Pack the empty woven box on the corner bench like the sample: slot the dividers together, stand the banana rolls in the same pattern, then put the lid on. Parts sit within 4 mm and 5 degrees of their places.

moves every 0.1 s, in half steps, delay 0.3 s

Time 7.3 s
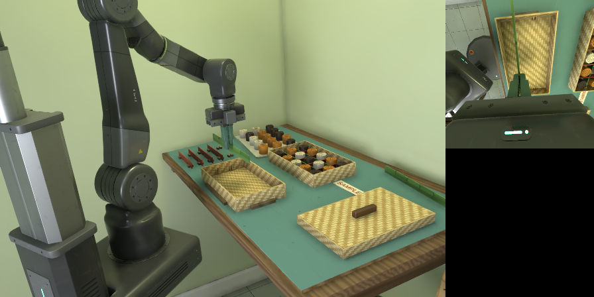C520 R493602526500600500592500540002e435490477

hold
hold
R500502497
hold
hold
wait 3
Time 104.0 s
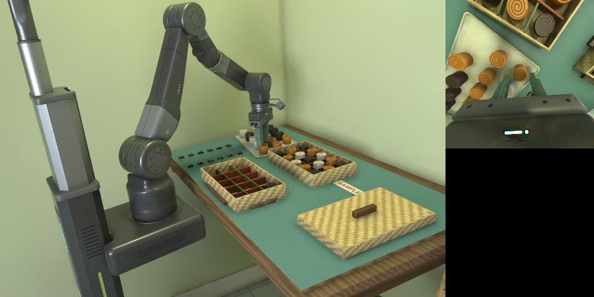C520 R525626597500600500446499416043e469506557

hold
R498498496
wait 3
R500508497
R501518496501500498491
R500516497
R498510499500500500500
hold
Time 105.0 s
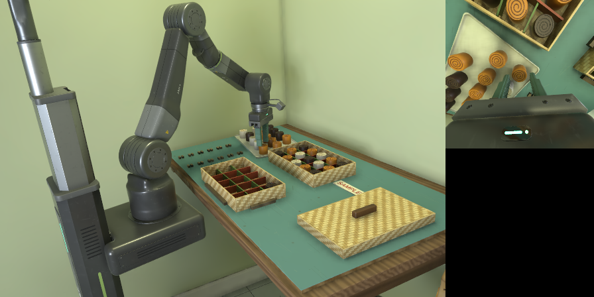C520 R525627596500600500446500416043e470507557

hold
hold
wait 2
R500488497
R500476497
R498454499
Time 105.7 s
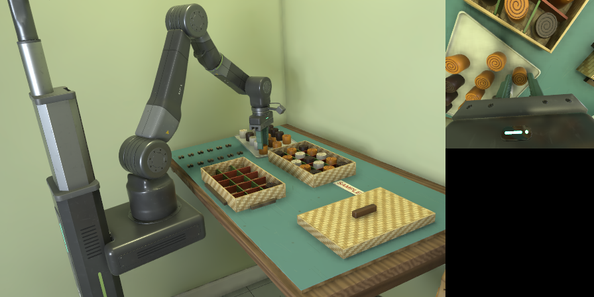C520 R526629596500600500446500416034e470507558

R498438496
R495434481
R492440460
R487452432500502500500
R483466411500504500500
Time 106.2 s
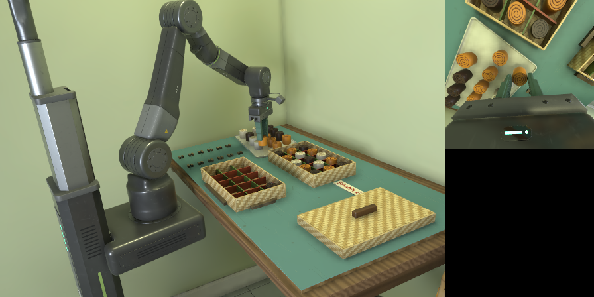C520 R525617594500600500446500416034e465502552

R481480401500506500500
R481488398500506500500
R481494398500506500500
R481496398499506502500
R481498398
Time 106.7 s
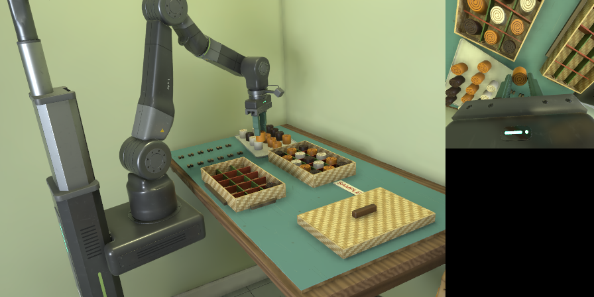C520 R522609571500600501443500418034e456495535

R481498398498504499500
R480498395498506499500
R479500397500506500500
R481502398499506502500
R482504399497504500500
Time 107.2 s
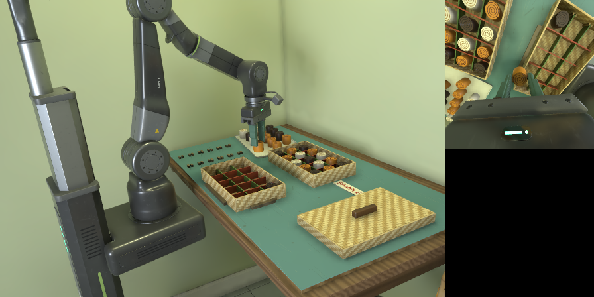C520 R517608542500600501439500421034e448491523

R482508399498504499500
R482512399498506499500
R485522412
R488530430
R492534457
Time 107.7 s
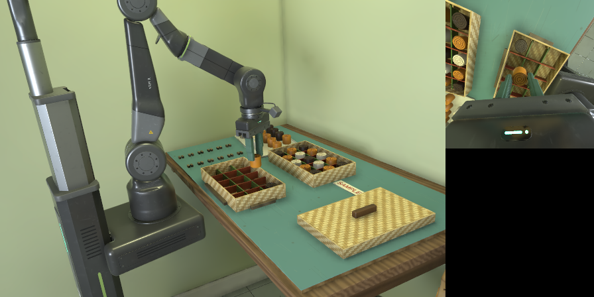C520 R513610516500600501435501424034e443490517

R498530480
R499520494
R498510499499502502500
hold
hold
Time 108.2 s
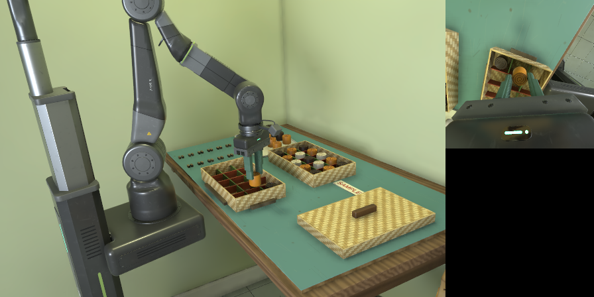C520 R511618503500600500435500424034e449491515

hold
R500500500
hold
R500502503
hold
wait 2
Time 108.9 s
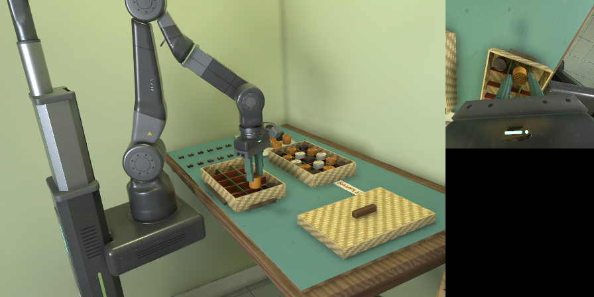C520 R511618503500600500434500425034e450491515

R500508500
R500520500
R500534500
R499540502
R499536502
R497524500
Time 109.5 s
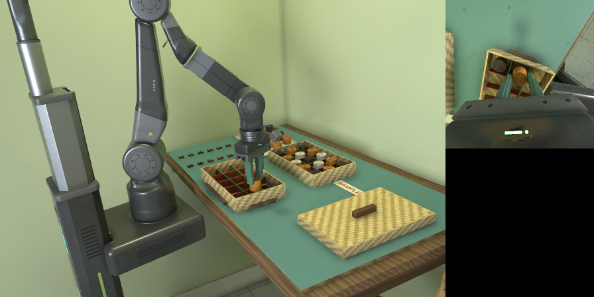C520 R511623503500600500434500425034e455492516

R498514499
R500506500500500500503
hold
R499500502
hold
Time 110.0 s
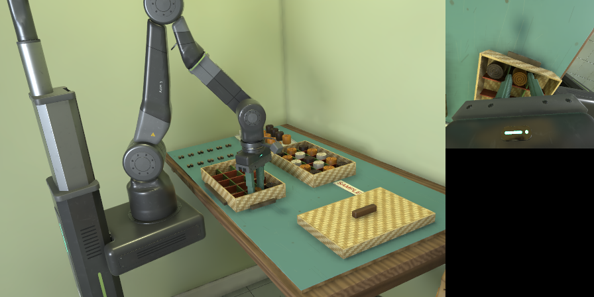C520 R511630503499600500434500425034e461494516

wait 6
R499498502
hold
hold
hold
R497488500
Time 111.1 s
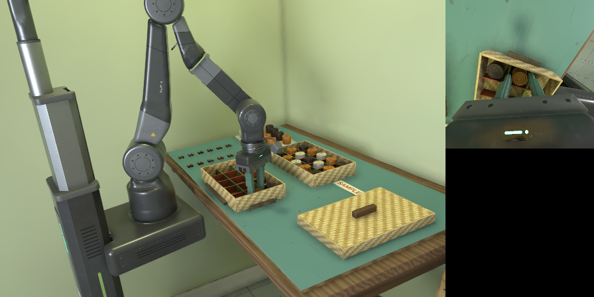C520 R511629503499600500434500425037e461494516

R497476500
R499456504
R503440513500500500506
R511440537500502500500
R520448563500506500500
R525462583500510500500
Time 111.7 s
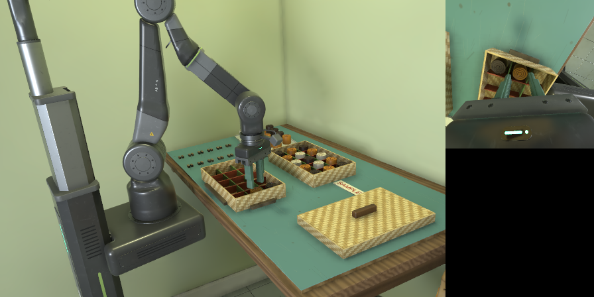C520 R511620504499600500434500425037e452492516

R527476595500512500500
R529488600500512500500
R531494601501514498500
R531498601503516500500
R529500600502516501500
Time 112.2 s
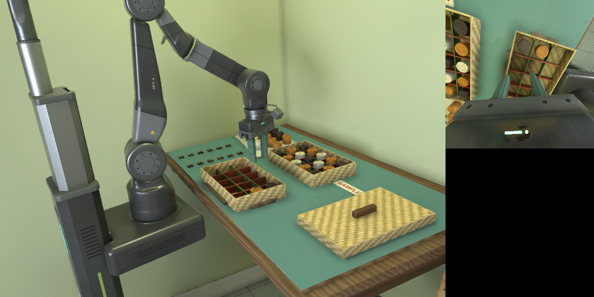C520 R518611527500600499428499431043e449491520

R531502601500514500500
R529502602501514498500
R529502600503514500500
R529500600503514500500
R529500600501516498500
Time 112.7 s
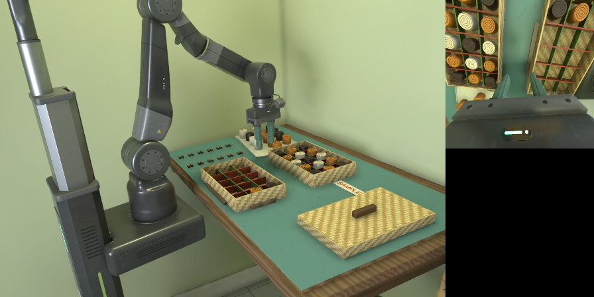C520 R525611553500600499419499441043e456494529

R529500600500516500500
R529500600500514500500
R530500598501514498500
R529500597503514500500
R528500598503514500500
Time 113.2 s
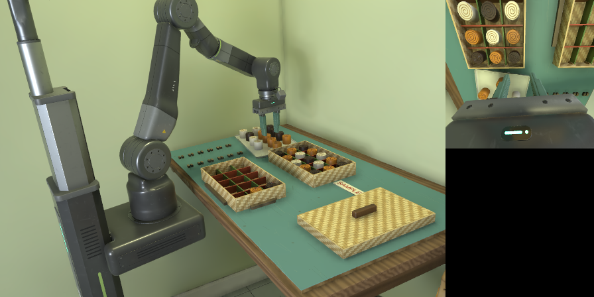C520 R533611584500600499411499455043e467501546

R528502598501514498500
R529506597500514500500
R529516597500514500500
R527528593501512498500
R521540575501508498500
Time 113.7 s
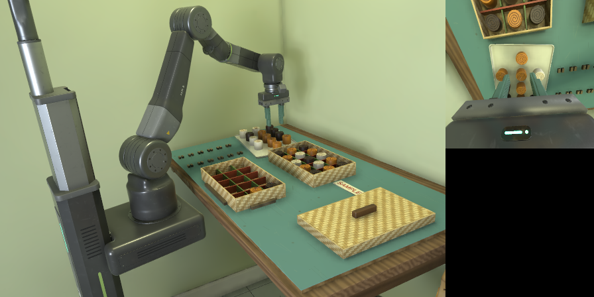C520 R541612612500600499405499468043e475512563

R515548554503506500500
R510544529
R504534511
R500520503
R500510500
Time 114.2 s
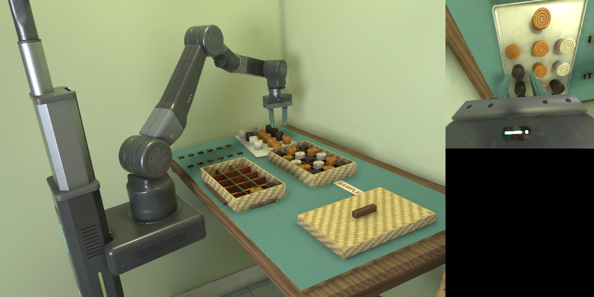C520 R546623631500600500403500475043e482526577

R500502497
hold
hold
hold
hold
